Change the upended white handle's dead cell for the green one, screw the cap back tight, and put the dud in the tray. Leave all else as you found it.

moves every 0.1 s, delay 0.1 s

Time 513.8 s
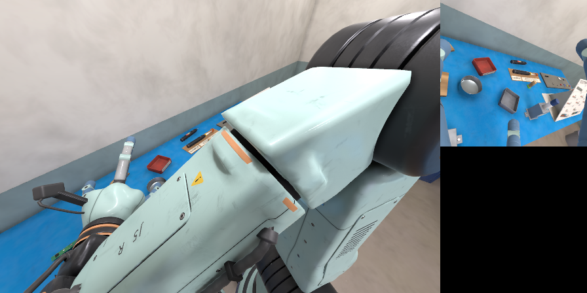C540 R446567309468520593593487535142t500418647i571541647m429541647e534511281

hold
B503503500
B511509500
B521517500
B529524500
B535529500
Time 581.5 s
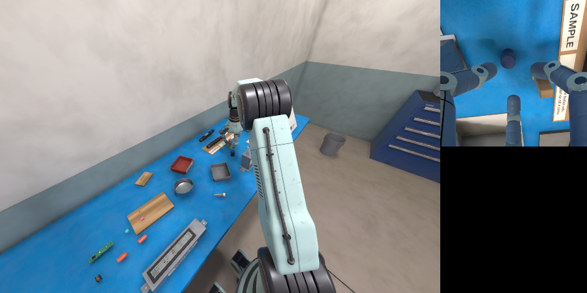C540 R520628413499600502474498597044t500470647i526515647m474515646e523535329

R500514499499499499500
R500505499
R500500500
hold
R500502500
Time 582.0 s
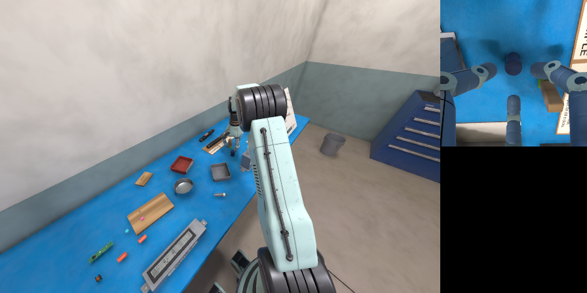C540 R520634413500600500472500596044t500470647i526515647m474515646e523539333

R500512500
R501520500
R501522499
R501518499
R500513500
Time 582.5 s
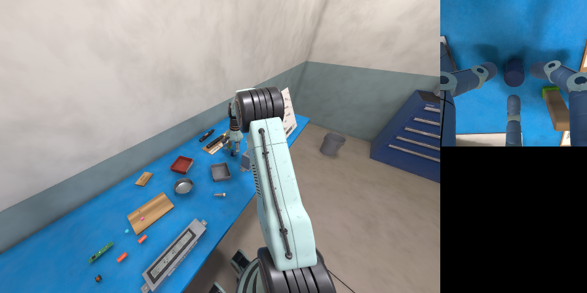C540 R521642413500600500472500596044t500470647i526515647m474515646e523541335

R500509500
R500506500
R500504500
hold
hold
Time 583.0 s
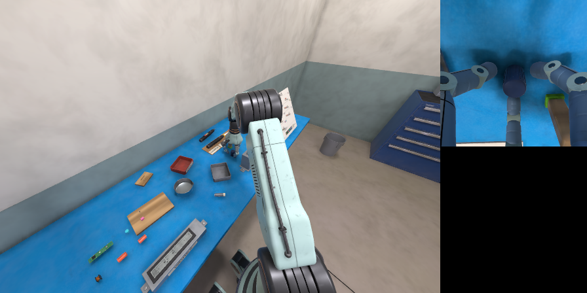C540 R521646413500600500472500596044t500470647i526515647m474515646e523543337

Rt500501500i498499499
Rt500505500i495497499m504498500
Ri495497500
Rt500505500m504498500
Rt500505500i496498500m504498500
Rt500505500i496497500m504498500
Rt500505500i496497500m504498500
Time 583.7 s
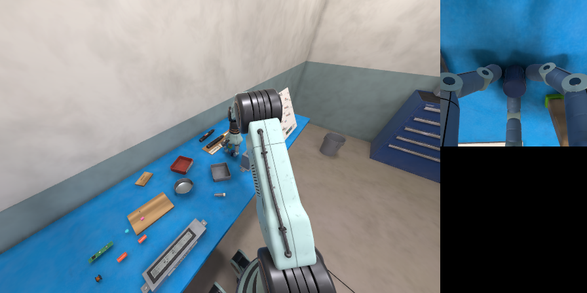C540 R521646413500600500472500596031t500477647i520512647m479513646e523543337

Rt500505500i496497500m504497500
Rt500505500i495497500m504497500
Rt500499500i499500500m504497500
Rt500499499m504498500
Rt500506498i494496497m505498498
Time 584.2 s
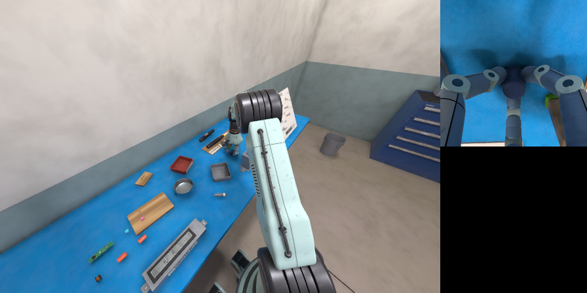C540 R521646413500600500472500596022t500482647i516510647m483510647e523543337

Rt500512496i486491493m511494494
Rt500513495i483490491m514492492
hold
R500497500i485491492
R500492500
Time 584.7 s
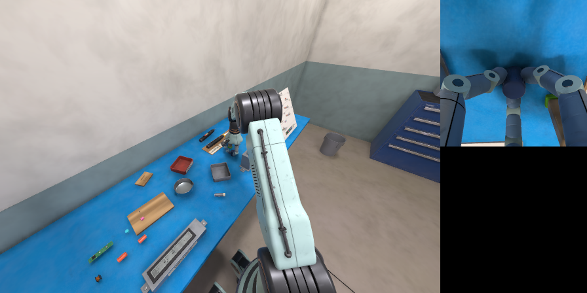C540 R521646413500600500472500596019t500483647i515509647m485509646e523543337

R500486500
R500481500
R500484500
hold
hold
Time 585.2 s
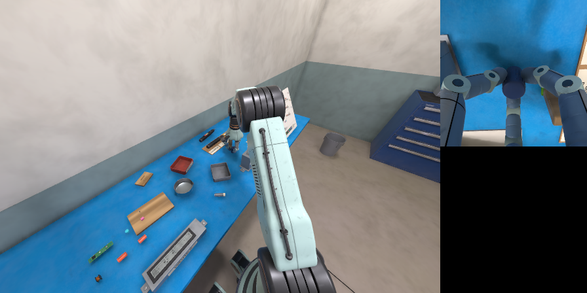C540 R521638413500600500472500596019t500483647i515509647m485509646e523540334

R500498500500499500500
R500483500500498500500
R500468499500493500500
R499462497499477499500
R498462496498462498500
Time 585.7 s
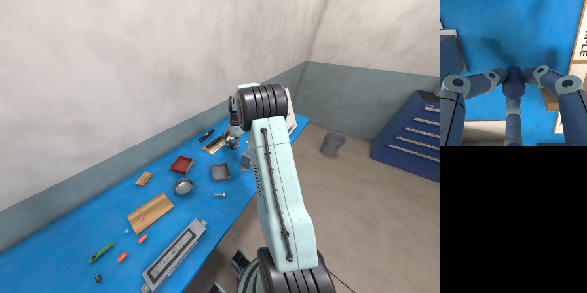C540 R521631413500600500467500594019t500483647i515509647m485509646e524538332

R499468494498454499500t500513494i484491491m514493492
R502474493498452500500t500514493i482490490m516492491
R506476492498452501500t500516492i480489488m518491489
R509476492499453502500i479488487m519490488
R514475489501456504500t500516492
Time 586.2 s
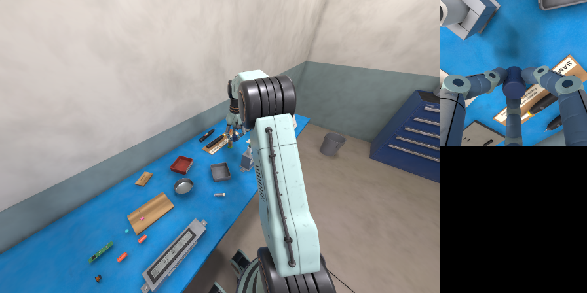C540 R522613409502600498405503531018t500484646i515510647m485509646e525531325

R518474487502458505500m519490489
R522473484503459505500
R522474482504459504500
R521475481504457501500
R519478480502456499500
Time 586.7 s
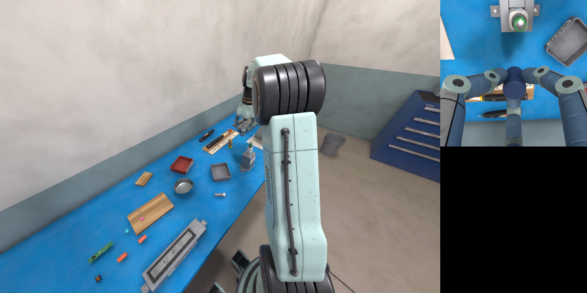C540 R531600401495600502408496460018t500484646i515510647m485509646e529524315

R516487481500455497500
R513497483499456495500
R508508488499470496500
R504516495499487498500
R502513499500495499500t500514493i482489490m516492492
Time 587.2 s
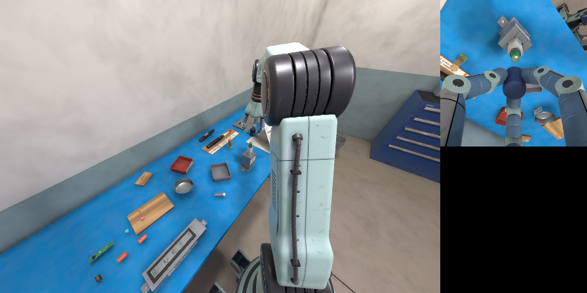C540 R539595392499600500461500408018t500484646i515510647m485509646e530519307

Rt500511495i485491492m513494494
R499500500500500500500
hold
R500501500
R500507500
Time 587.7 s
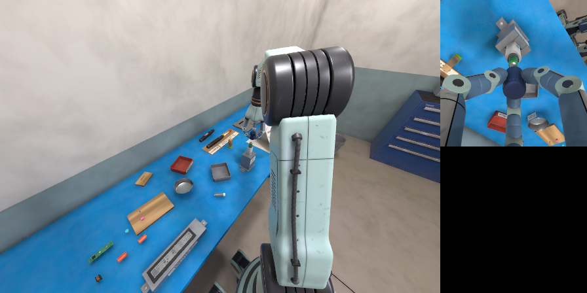C540 R540598392500600500465500406019t500484646i515510647m485509646e529519307

R500514500
R500517500
R499517500
R499514500
R500512501
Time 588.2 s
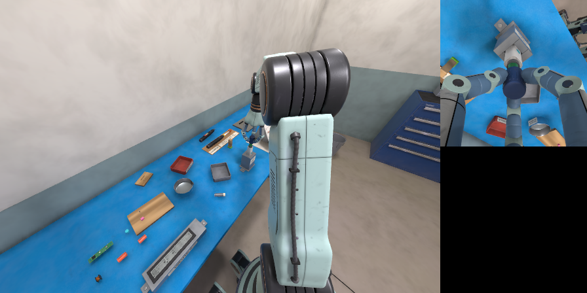C540 R539606392500600500465500406019t500484646i515510647m485509646e529520309

R500509500
R500507500
R500505500
R500504500
hold
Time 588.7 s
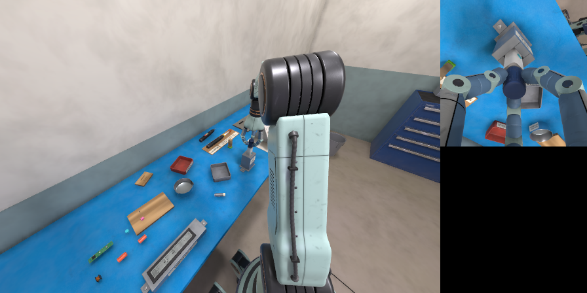C540 R539610392500600500465500406019t500484646i515510647m485509646e529521310

hold
Rt499513493i483490490m516493491
R500500500500504500500t499512494i485491492m514494493
R500500500500523500500t499512494
R500500500500544500500t499511495
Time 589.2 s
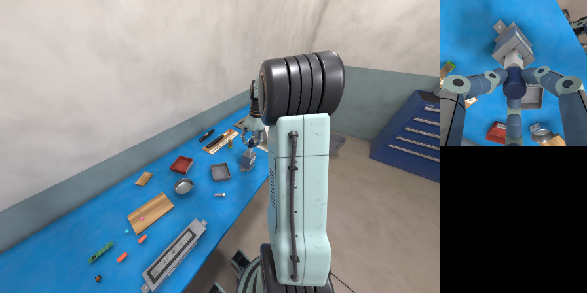C540 R539610392500600500463500407019t500484646i515510647m485510646e529521310

R500501500500553500500t499512494i484490491m515493492
R500501500499554500500t499514493i482489489m516491491
R500500500499555500500t499515492i479489488m518490489
R500500500499556499500t499516492i478488487m519490489
R500500500500556499500t499516492
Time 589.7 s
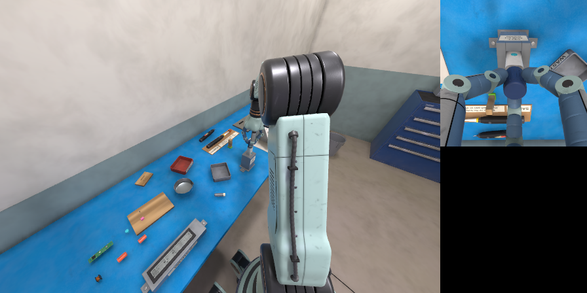C540 R539610392500600500401500485018t500484646i515510647m485510646e529521310

R499500500500555500500t499516492
R499500500500555500500
R500501501500555500500
R500501501500555500500
R500500500499554500500
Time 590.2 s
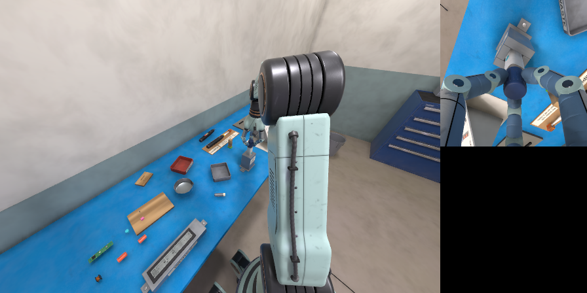C540 R539610392500600500438500578018t500484646i515510647m485510646e529521310

R500500500499555500500
R500501500500555499500
R500501500500555499500
R500500500500554500500
R501500500500555500500
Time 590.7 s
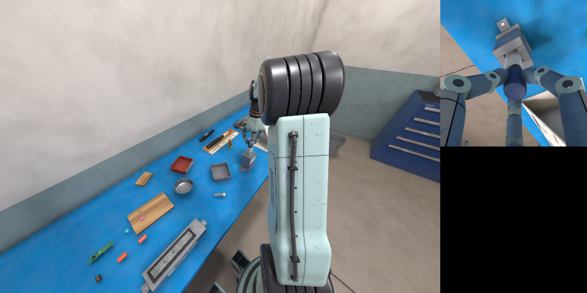C540 R539610392500600500526500597018t500484646i515510647m485510646e529521310

R501501500499554500500
R500501500499555500500
R500500500500555500500t499515492i478489487m518489489
R500500500500555499500
R500501500499554499500
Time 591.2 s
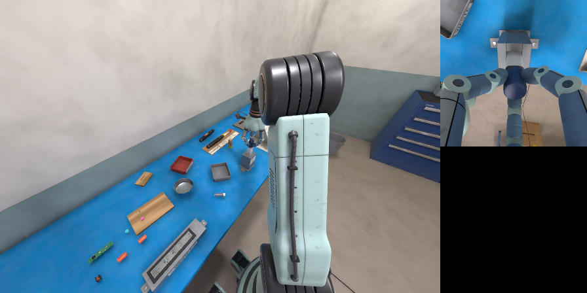C540 R539610392500600500599500516018t500484646i515511647m485510646e529521310

R500501500500554500500
R500500500500555500500
R500500500499556500500
R500501500499555499500
R500500500500555499500
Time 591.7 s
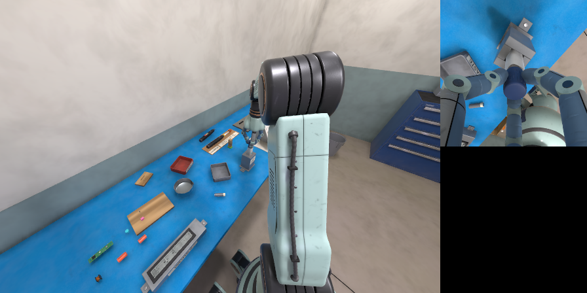C540 R539611392500600500564500423018t500484646i514511647m485510646e529521310

R500500500500551500500
R500500500500532500500
hold
R500500500500502500500t499513493i482489489m517492491
Rt499510495i485491492m514494493
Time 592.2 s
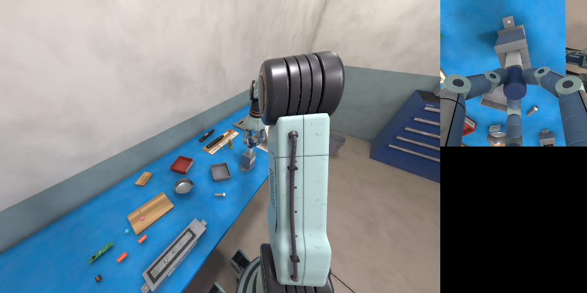C540 R539611392500600500510500400018t500484646i514511647m485510646e529521310

Rt499510495m515494493
Rt499508496i489493494m511495495
Rt500503499i496498499m504498499
Rt500499500i501501500m499500500
Rt500497500i502502500m497501500
Rt500495500i504502500m496502500
hold
Rt500497500i503501500
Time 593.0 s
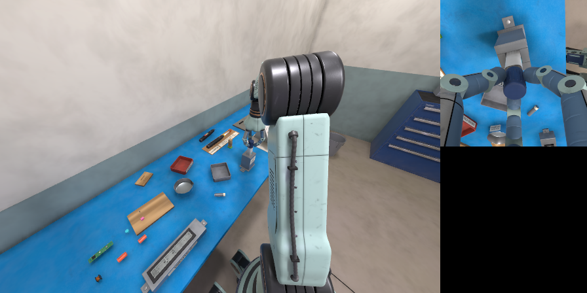C540 R539611392500600500509500400027t500480646i518513647m481511647e529521310

Rt500498500
R500500500500496500500t500498500i501499499
R500500500500477500500i501499500
R500500500500457500500i501499500
R500500500500448500500
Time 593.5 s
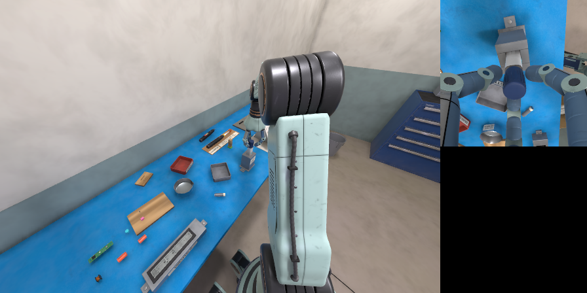C540 R539611392500600500525500403031t500477646i520512647m480512647e529521310

R500500500500445501500
R500500500500445501500
R500500500501445500500
R500500500501445500500
R500500500500446501500
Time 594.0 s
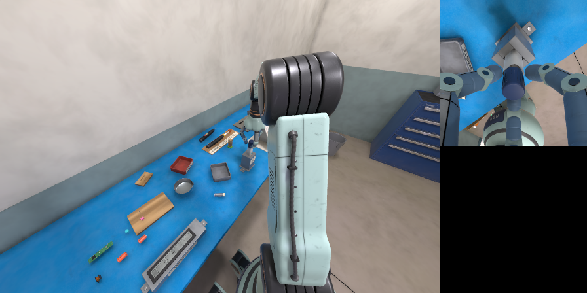C540 R539611392500600500596500471031t500476646i521512647m480512647e529521310

R500500500500445501500
R500500500500446500500
R500500500500445500500
R500500500500445501500
R500500500500445501500
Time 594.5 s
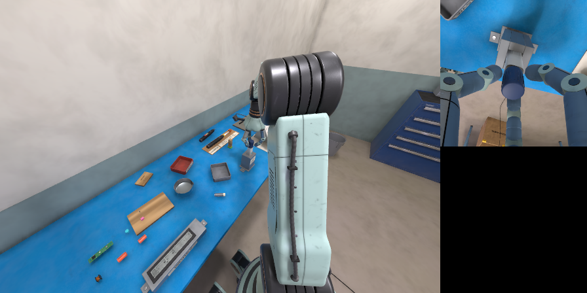C540 R539611392500600500566500575031t500476646i521512647m480512647e529521310

R500500500501446500500
R500500500501445500500
R500500500500446501500
R500500500500445501500
R500500500500446500500
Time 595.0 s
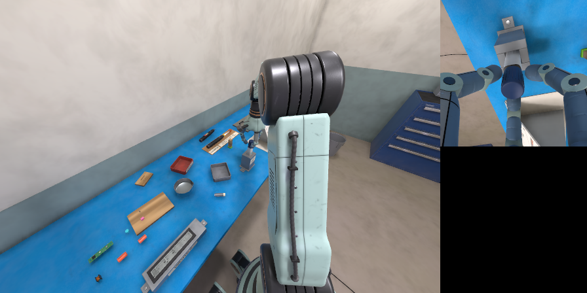C540 R539611392500600500479500598031t500476646i521512647m480512647e529521310

R500500500500446500500
R500500500500445500500
R500500500501445500500
R500500500501445500500
R500500500500446500500
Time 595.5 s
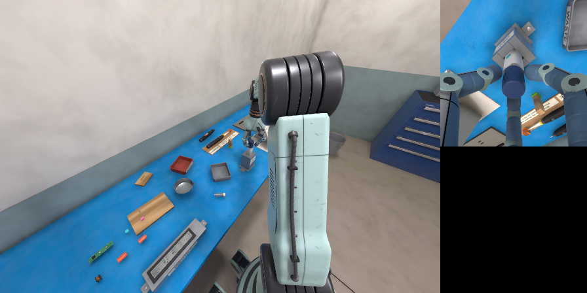C540 R539611392500600500402500521031t500476646i521512647m480512647e529521310

R500500500500446500500
R500500500500445501500
R500500500500445501500
R500500500500445500500
R500500500501449500500
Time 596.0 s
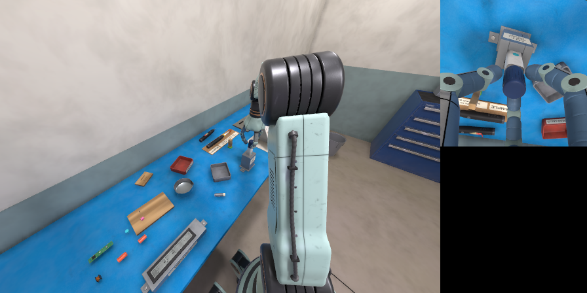C540 R539611392500600500425500434031t500476646i521512647m480512647e529521310

R500500500501468500500
R500500500500489500500
hold
hold
Rt500504501i495497500m505497500
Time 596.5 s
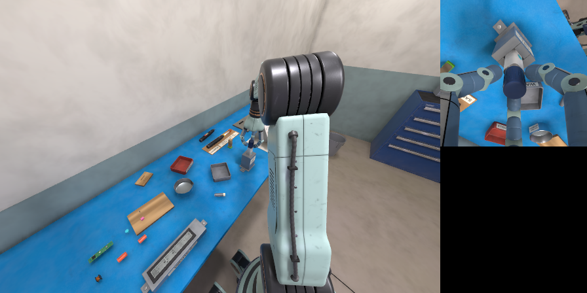C540 R539611392500600500465500406031t500476646i521512647m480512647e529521310

hold
Rt500505500i495497500m505497500
Rt500506500i495497500m505497500
Rt500506500i499499500m501499500
Rt500503498i495497497m505496497
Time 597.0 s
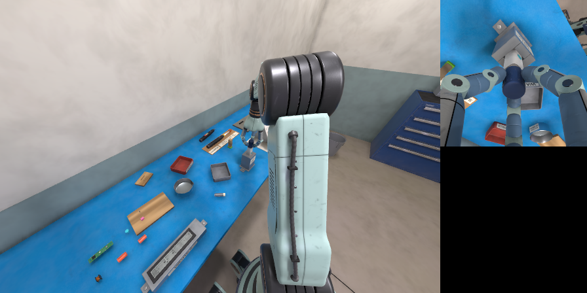C540 R539611392500600500465500406021t500482648i516510648m484510648e529521310

Rt500509495i487492492m513492492
Rt500514491i480488487m521488487
R500500500500512500500t500516491i479488487m521488487
R500500500500534500500t500516492
R500500500500550500500
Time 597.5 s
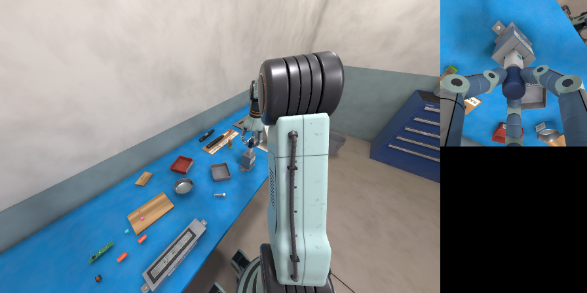C540 R539611392500600500451500413018t500483646i515508646m486509646e529521310

R500500500500554500500i479489488
R500500500499555500500
R500500500499554499500
R500500500500554499500
R500500500500555500500
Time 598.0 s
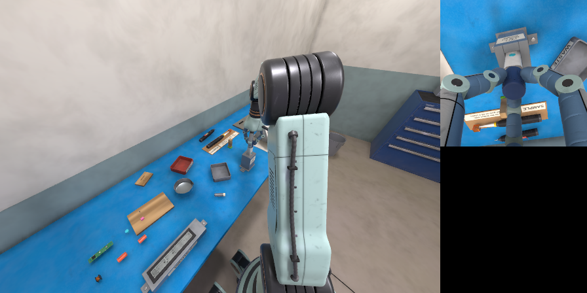C540 R539611392500600500400500496018t500483646i515508646m486509646e529521310

R500500500500555500500
R500500500499555500500
R500500500499555500500
R500500500500555500500
R500500500500556499500
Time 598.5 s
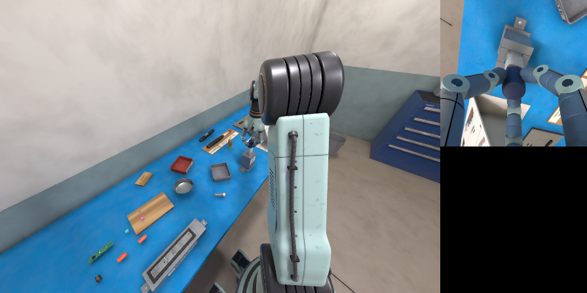C540 R539611392500600500455500589018t500483646i515508646m486509646e529521310

R500500500499555499500
R500500500499554500500
R500500500500554500500
R500500500500555500500i479490488
R500500500500555500500
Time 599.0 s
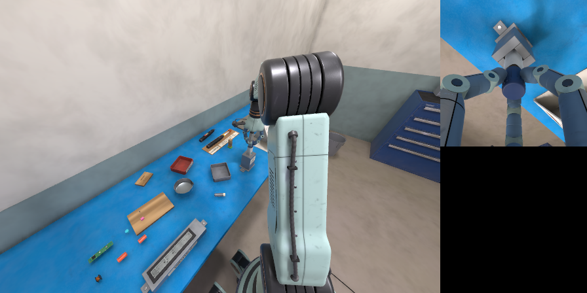C540 R539611392500600500555500584018t500483646i515508646m486509646e529521310

R500500500500554500500
R500500500500555499500
R500500500499555499500
R500500500500555500500
R500499500500555500500
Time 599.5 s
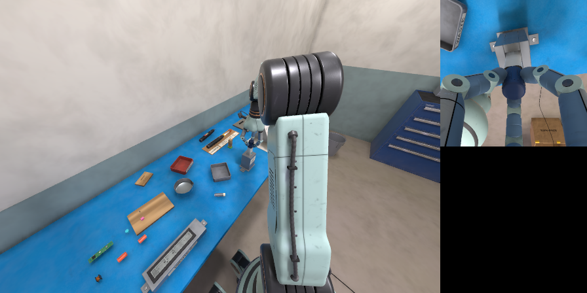C540 R539611392500600500600500506018t500483646i515508646m486509646e529521311

R500499500500556500500
R500500500500555500500
R500500500500554499500
R500500500499555499500
R500500500499555500500
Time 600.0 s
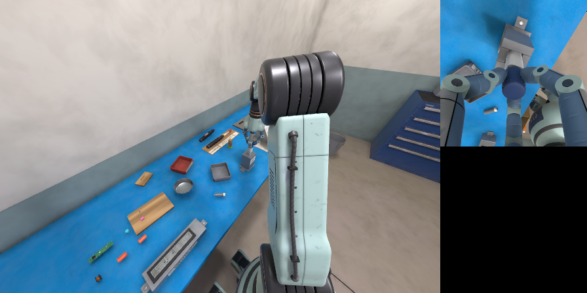C540 R539611392500600500555500417018t500483646i515508646m486509646e529521310

R500500500500542500500
R500500500500520500500
hold
Ri478491488m519487488
hold
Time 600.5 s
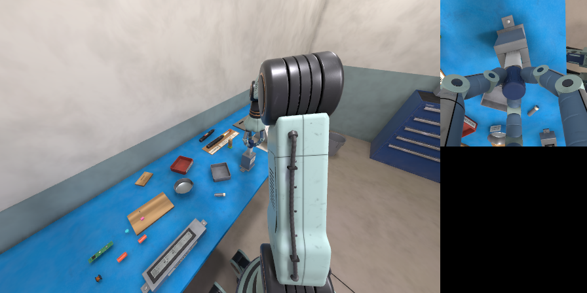C540 R539611392500600500509500400018t500483646i515509646m486509646e529521310

Rt500508497i489495495m510493495
Rt500499500i500499500m501500500
Rt500498500i502501500m499502500
Rt500496500i504502500m497502500
Rt500496499m497502499
Rt500497500i503501500
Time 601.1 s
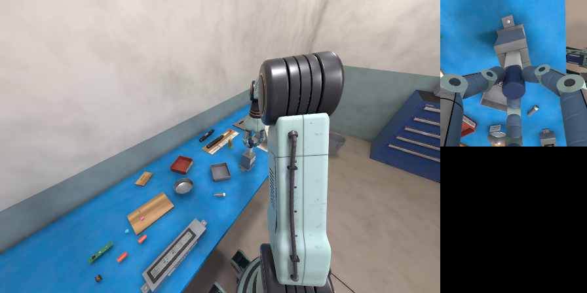C540 R539611392500600500509500400024t500480646i517510647m483510647e529521310

Ri502501500m497501500
hold
R500500500500488500500t500499500i501501500
R500500500500465500500
R500500500501450500500
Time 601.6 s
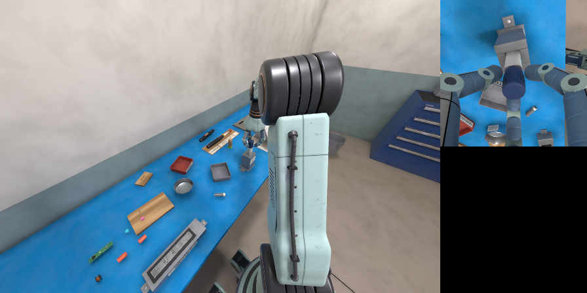C540 R539611392500600500517500401030t500477646i520511647m480512646e529521310

R500500500501446501500
R500500500500445501500
R500500500500445500500
R500500500501445500500
R500500500501445500500
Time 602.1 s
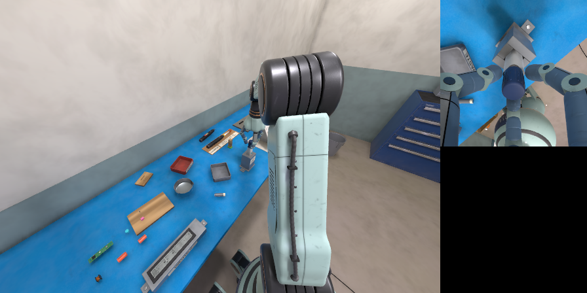C540 R539611392500600500592500460031t500476646i521512647m480512646e529521310

R500500500500445500500
R500500500500444500500
R500500500500445501500
R500500500500446501500
R501500500500446500500
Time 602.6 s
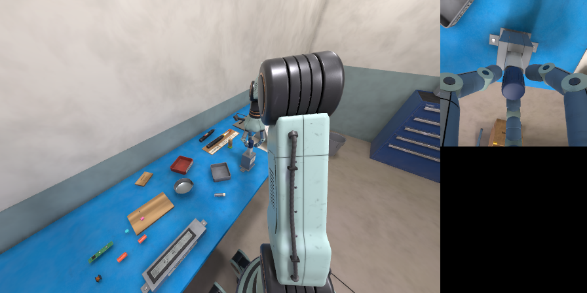C540 R539611392500600500580500560031t500476646i521512647m480512646e529521310

R500500500500445500500
R500500500500444500500
R500500500500445501500
R500500500500445501500
R500500500501445500500
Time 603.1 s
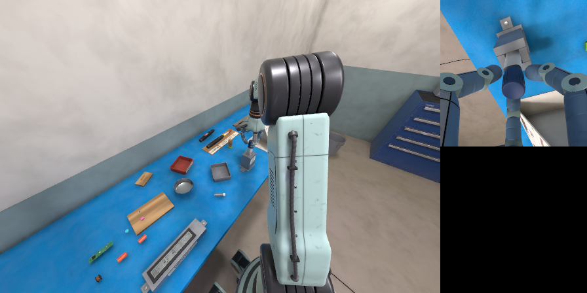C540 R539611392500600500490500599031t500476646i521512647m480512646e529521310

R500500500501445500500
R500500500500445500500
R500500500500446500500
R500500500500446500500
R500500500500445500500
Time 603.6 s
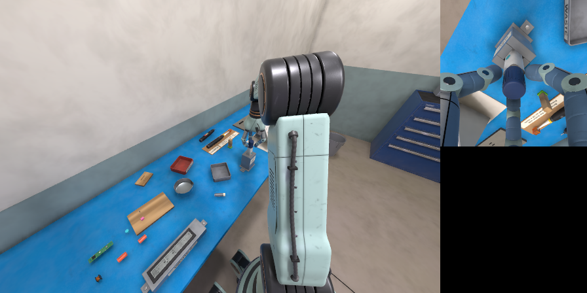C540 R539611392500600500405500531031t500476646i521512647m480512646e529521310

R500500500500445501500
R500500500500446501500
R500500500501446500500
R500500500501445500500
R500500500500445500500
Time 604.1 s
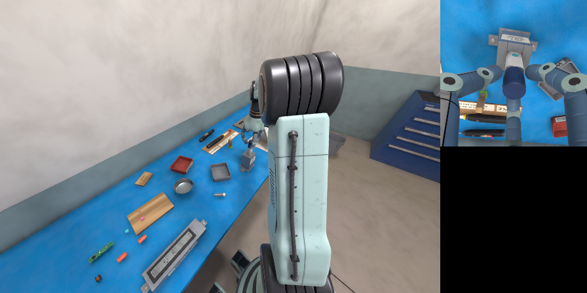C540 R539611392500600500425500434031t500476646i521512647m480512646e529521310

R500500500500458500500
R500500500500480500500
hold
hold
Rt500504500i496498500m504498500
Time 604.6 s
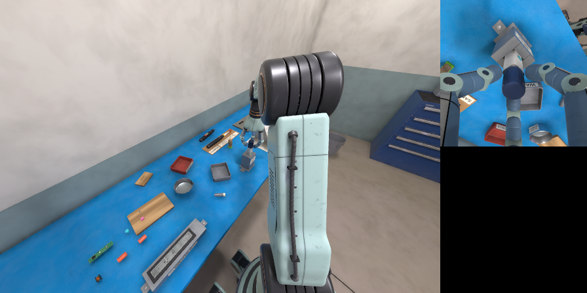C540 R539611392500600500465500406031t500476646i521512647m480512646e529521310

hold
Rt500504500i496498500m504498500
Rt500504500i496497500m504498500
Rt500504500i496497500m504497500
Rt500499500i499500500m501499500
Rt500505497i492496495m508495495
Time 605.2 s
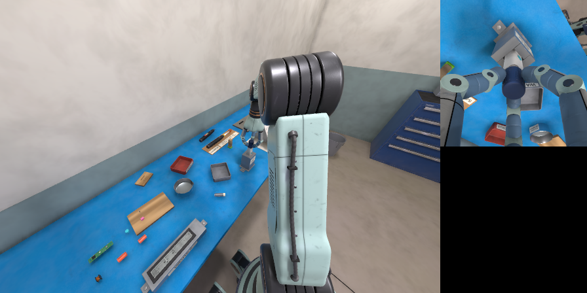C540 R539611392500600500465500406021t500481647i516509647m483509647e529521310

Rt500512494i485491491m516491491
R500500500500504500500t500516492i480489487m521489487
R500500500500523500500i481489488m520489488
R500500500500543500500i481490489
R500500500500553500500m518488489
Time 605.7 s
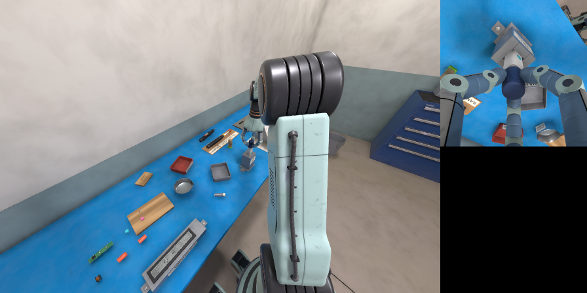C540 R539611392500600500451500413018t500483646i515508646m486509646e529521310

R500500500500554500500
R500500500500555500500
R500500500499555499500
R500500500499554499500
R500500500500555500500
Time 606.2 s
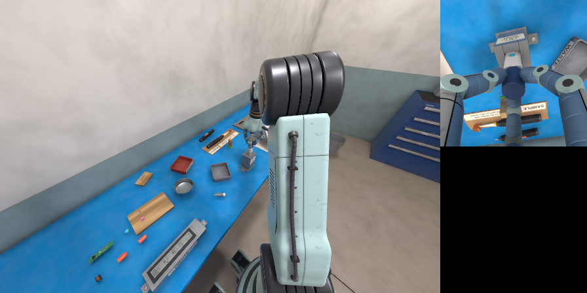C540 R539611392500600500400500496018t500483646i515508646m485509646e529521310

R500499500500555500500
R500499500499554500500
R500500500499554500500
R500500500500554500500
R500500500500555499500
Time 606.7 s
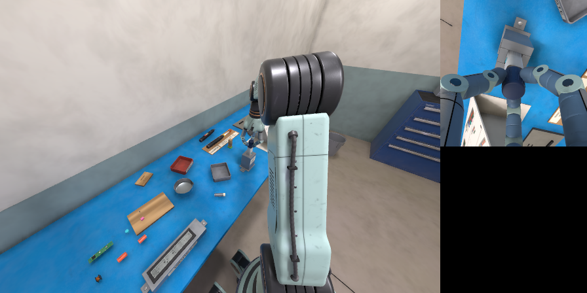C540 R539611392500600500455500589018t500483646i515508646m485509646e529521310

R500500500500555499500
R500500500500555500500
R500500500500555500500
R500500500500555500500
R500500500500555500500
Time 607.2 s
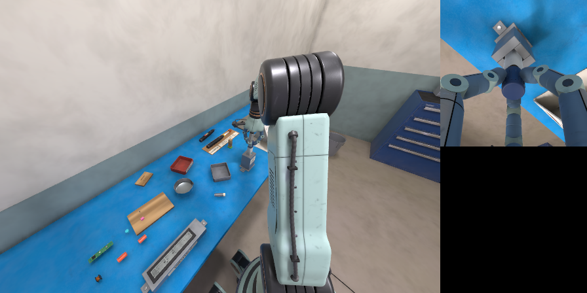C540 R539611392500600500555500584018t500482646i515508646m485509646e529521310

R500500500499554500500
R500500500499555500500
R500500500500555500500i480491489m518487489
R500500500500555499500
R500500500500554499500
